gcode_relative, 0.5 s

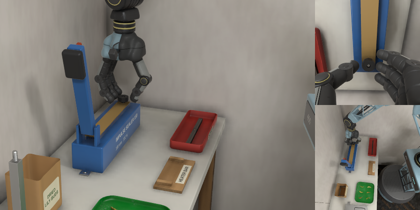R 633 -288 930, 0 0 -100, 98 -21 -1, 36, tips 0 -31 176, 30 28 178, 0 29 178, -30 29 178. Base. Camera 430 1016 1428, 8 -92 -37, -99 -10 3

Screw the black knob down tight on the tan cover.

G91 G1 X0.3 Y-1.9 Z0.9 A-0.1 B-0.5 C53.4 S36.1
